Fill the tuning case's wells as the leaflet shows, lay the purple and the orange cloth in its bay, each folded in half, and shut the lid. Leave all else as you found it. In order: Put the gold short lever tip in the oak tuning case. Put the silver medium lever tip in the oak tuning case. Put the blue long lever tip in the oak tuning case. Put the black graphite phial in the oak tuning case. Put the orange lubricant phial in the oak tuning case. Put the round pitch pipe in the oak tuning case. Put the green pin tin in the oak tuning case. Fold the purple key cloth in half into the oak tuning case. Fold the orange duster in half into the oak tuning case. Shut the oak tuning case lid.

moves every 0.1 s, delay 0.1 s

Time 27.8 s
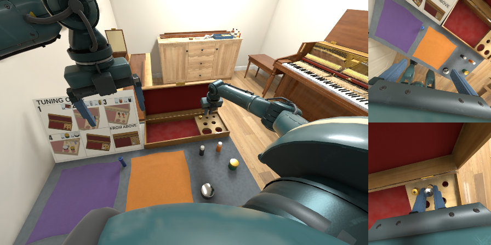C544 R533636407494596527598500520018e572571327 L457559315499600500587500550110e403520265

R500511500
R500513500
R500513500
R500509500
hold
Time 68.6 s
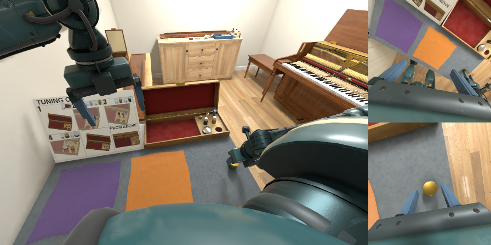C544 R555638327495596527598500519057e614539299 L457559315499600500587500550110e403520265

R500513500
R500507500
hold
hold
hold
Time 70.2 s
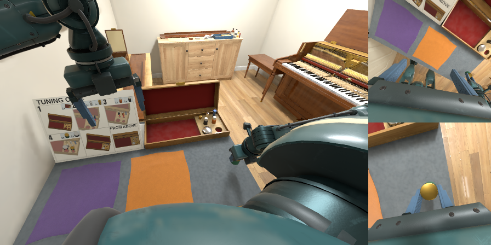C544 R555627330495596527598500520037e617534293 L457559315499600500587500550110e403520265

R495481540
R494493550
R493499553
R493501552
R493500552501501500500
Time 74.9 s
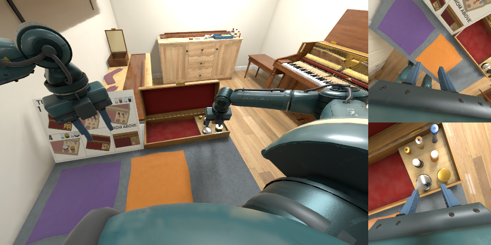C544 R531628371498597525600503499054e594555320 L438575310499600500571500571044e389529254

R454501471497517502500 L469525493500488500500
R454501471497518502500 L469525493500488500500
R454501471498518502500 L469524493500488500500
R454501471497517502500 L468525492500488500500
R453501471497517503500e462514513 L468525493500488500500
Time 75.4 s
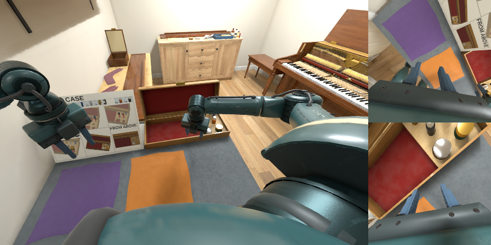C544 R506628355502598520594505466054e577564328 L421588306500600500553500585044e380537243

R454501471497518503500 L469525493500488500500
R454500470497517502500 L469525493500488500500
R454500470497517502500 L469524493500488501500
R454501471497517502500 L469524493500488500500
R454501471497518502500 L469525493500488500500e494506485
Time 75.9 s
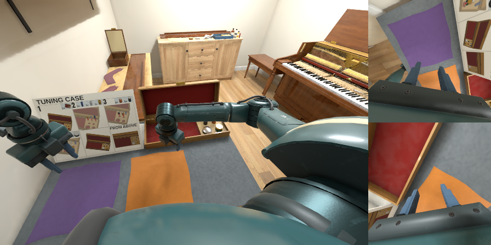C544 R481628339503599513578506437054e554572331 L404602303500600500532500595044e375543233

R454501471498518502500 L469525493500488500500
R453501471498517503500 L468524493500488501500
R454501471497517503500 L469525493500488500500
R454500471497517502500 L469524493500488500500
R453500470498517502500 L469525492500488500500
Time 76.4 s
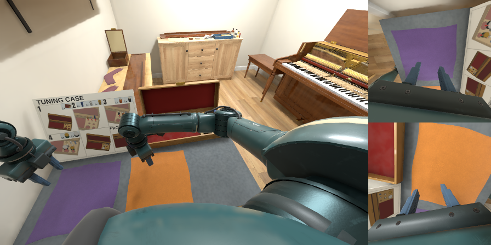C544 R455629323504600507553504415054e528579326 L387615299500600500509500600044e373547226

R453500470498517503500 L469525493500488501500
R454501471497517503500 L469525493500488501500
R454501471497517503500e458497477 L472525493501489500500
R456502472498516502500 L476525494501490500500
R465510478499513502500 L486524497
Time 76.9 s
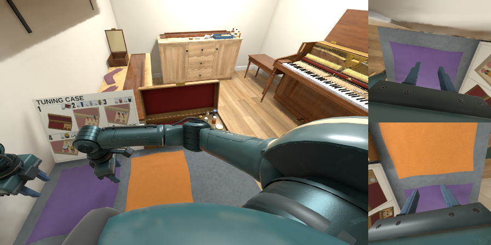C544 R430630306501600501523501403054e504579313 L371630295500600500487500599044e373553223

R476518486499509502500 L496522500
R488519493 L500515500
R497514498 L500509500
R500507500 L500504500
R500502501 L500501500500499500500
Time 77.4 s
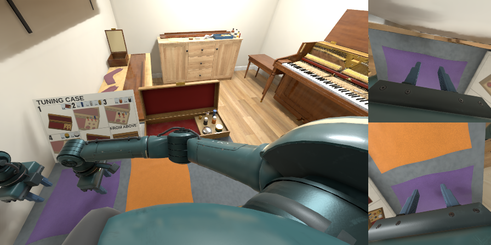C544 R423637302500600500514500401054e498581307 L370637295500600500486500599044e374556225

hold
L500500500500500500500
R500502500500500500490 L500502500
R500510499 L501510498
R500519498500499500500 L502518496500499500500
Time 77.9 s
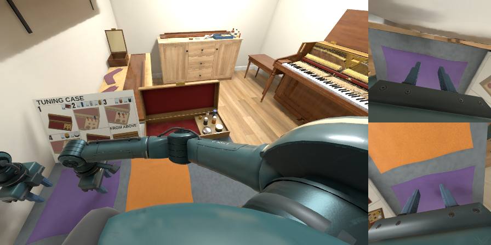C544 R423639302500600500515500401044e498581306 L370639295500600500486500599044e374557225

R499523497500498500500 L503522495500498500500
R499522497 L503522494
R500516498 L502517496
R500510500 L500511499
R500507500 L500507500
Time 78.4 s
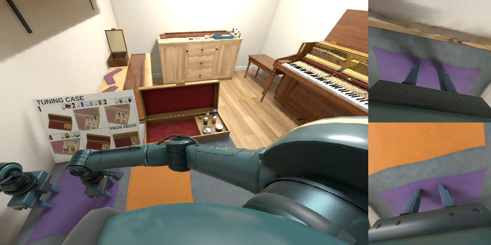C544 R423649301500600500516500401045e497584303 L371648293500600500484500599044e375561225

R500507500500500500497 L500509500
R500508500500500500490
L500509500500500500500
R499508504501500500508
hold
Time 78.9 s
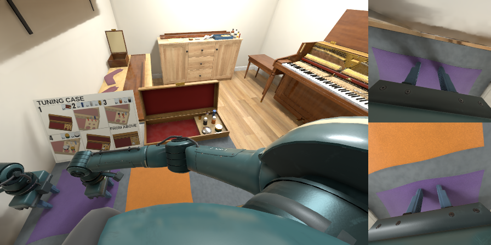C544 R422649301500600500517500401039e496584303 L370649294499600500484500599044e375562226

hold
R500508501
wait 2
R500505501500501500494 L500506500500500499494
R500503501 L500504500
L500503500
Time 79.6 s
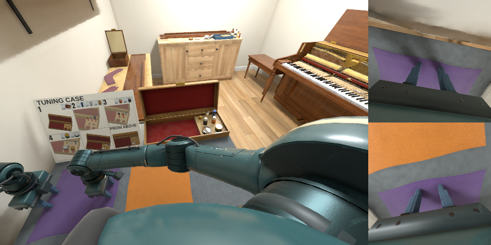C544 R423649301500600499517499401038e497584303 L371648293500600500484500599039e375561225

R500503501501500500494 L500503499500500500494
hold
R500503502501500500494 L500503500500500500494
hold
R500503502500500500494 L500503500500500500494
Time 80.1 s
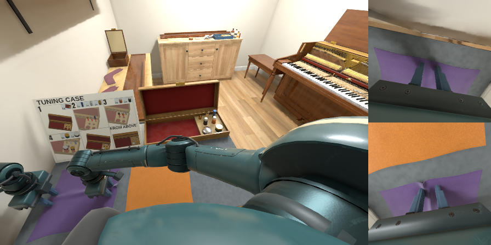C544 R423649301500600500517500401027e497584303 L371648293499600500484500599028e375561225

hold
R500503502501501500494 L500503500500500499494
hold
R501503501500500500494 L500503500500500500494
hold
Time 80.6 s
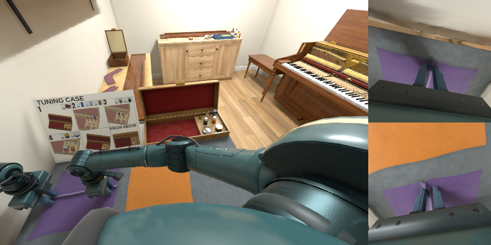C544 R423649301500600500517500401012e497584303 L371648293500600500483499599012e375561225

R501503502500500500496 L500503500500500500496
hold
R501503501501500499497 L500503499500500500497
hold
hold
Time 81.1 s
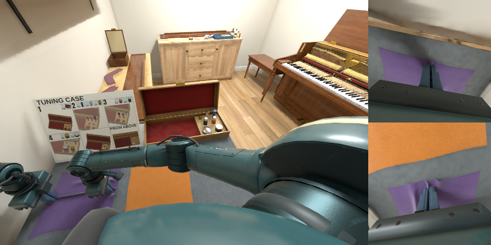C544 R423649301500600500517500402002e497584302 L371648293499600501483499599003e375561225

R503487507500501500500 L503487506
R506471514 L506471512499500499500
R507462516 L506461516500500500497
R507462515 L507462515
R507462515e506485518 L507462515500500500500
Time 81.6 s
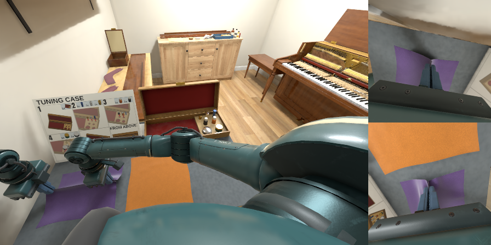C544 R425634307499600500517501401002e501580310 L373634299499600501483499599002e374556227

R510463516e508485519 L510463515500499499504e500483510
R518465517499497499500e515488520 L520465511500496500500
R526469518499493500500 L530469506500493500500
R533475517500490500500 L539475501500490500500
R538480517500488499500 L546481497499488499500
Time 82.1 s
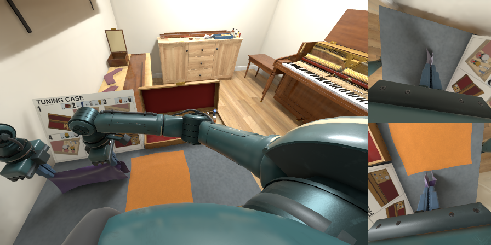C544 R437616316499600500526501403002e511574321 L387616303500600501474499597002e374548230

R540483517500487499500e538486525 L549484496499488499500
R541483517500487500500e541477527 L550484495500487499500
R542484517499487499500e541478522 L550483495500487500500
R539485515499488499500e537484515 L546485495500488500500
R523491509 L528491497500493499500
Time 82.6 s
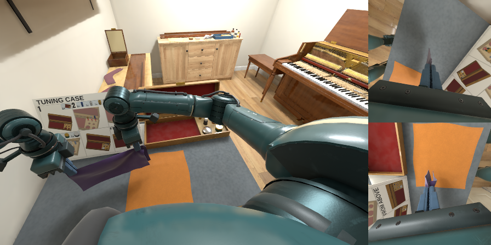C544 R459607326500600500548500412002e533566333 L413607301499600500452499588002e376545235

R507497503500498500500 L509497499500497499500
R500500500500499499500
hold
R500501500
hold
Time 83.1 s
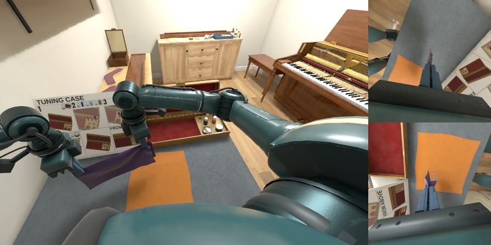C544 R461606326500600500550500413002e534565333 L415606300500600501450500587002e376545236

hold
R500501500
hold
hold
hold
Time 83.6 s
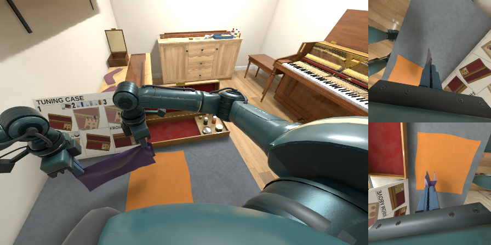C544 R461606326500600500550500413002e534565333 L415606300500600501450500587002e376545236

B500500498
B502499488
B506497471
B509494454
B512492443
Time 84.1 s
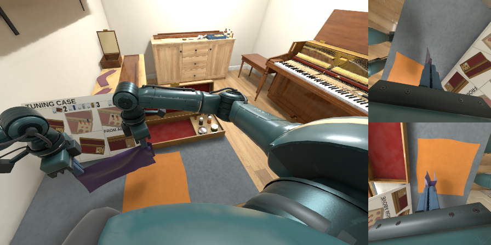C544 R461606326500600500550500413002e535565334 L415606300500600501450500587002e377545236

B513492437
R500500500 B513492436
B511493442
B509494453
B506496469
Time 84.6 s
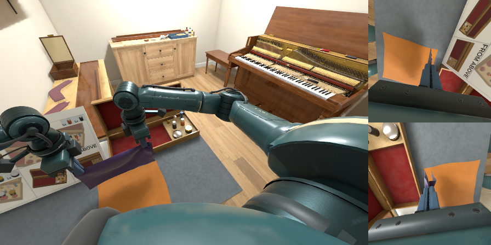C544 R461606326500600500550500413002e534565333 L415606300500600500450500587002e376545236

B502499486
L499500499500500500500
hold
hold
hold
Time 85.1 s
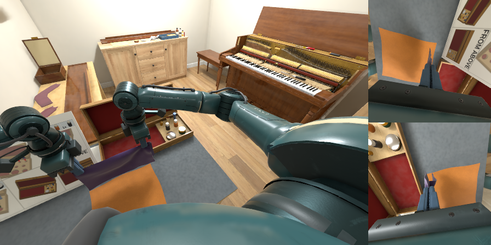C544 R461606326500600500550500413002e534565334 L415606300500600500450500587002e376545236

hold
hold
hold
hold
R512499517505500503500 L512499517505500503500
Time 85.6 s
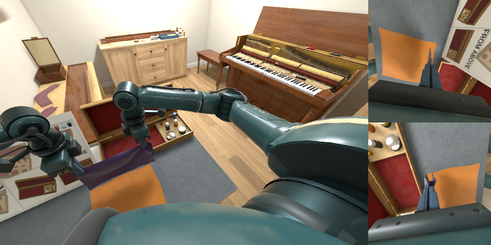C544 R461606326500600500550500413002e534565333 L415606300500600500450500587002e376545236

R523497534510500506500 L523498534510500506500
R522497545511500507500 L522497543512500507500
R511498547512500506500 L510497546512500507500
R494499546511500505500 L493499546511500506500
R481499545510500505500 L481500545510500505500
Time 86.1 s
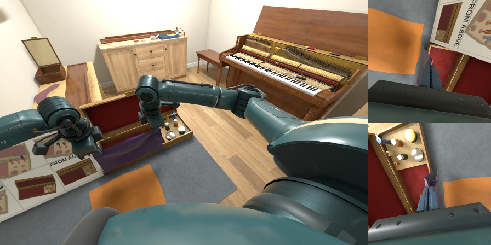C544 R467605349489598519549522416002e547563335 L422605323488597519451477584002e385545250

R476500545509500505500 L475500544509500505500
R475500544509500505500 L474500544508500505500
R475500543509500505500 L474501543508500505500
R476500541508500505500 L474501541508500505500
R479503536506500503500 L476504536506501504500
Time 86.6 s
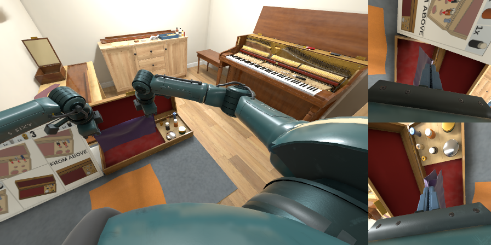C544 R454605372481592534546539420002e537562335 L409605346481592533453461580002e392546258

R482506532504500502500 L480507531504501502500
R484509528 L482509527502500501500
R486509523 L484509523
R492506514 L490506513
L495503504
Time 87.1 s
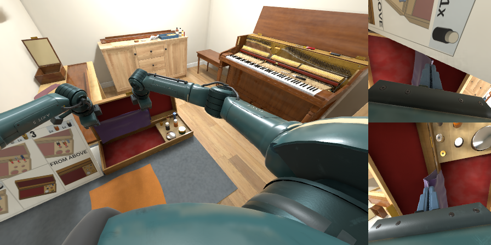C544 R446609386479591536545542421002e525561332 L401609359479591536455458579002e401550265

hold
hold
R500500500
hold
hold
